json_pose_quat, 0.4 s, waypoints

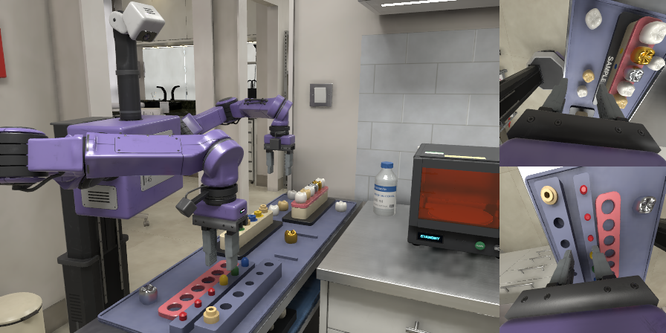R 451 -352 101, 0 1 -100, -98 18 0, 36. L 428 289 138, 0 0 -100, 98 -18 0, 55. Base. Camera 716 -1052 445, -28 94 -21, 96 28 -1
{"right": {"position": [0.451, -0.352, 0.101], "rotation": [0.003, -0.641, 0.768, 0.004], "gripper": 0.036}, "left": {"position": [0.428, 0.289, 0.138], "rotation": [0.001, 0.768, 0.640, -0.001], "gripper": 0.055}, "base": [0.000, 0.000, 0.000]}

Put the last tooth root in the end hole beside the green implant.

{"right": {"position": [0.470, -0.459, 0.093], "rotation": [0.000, -0.641, 0.768, 0.000]}}
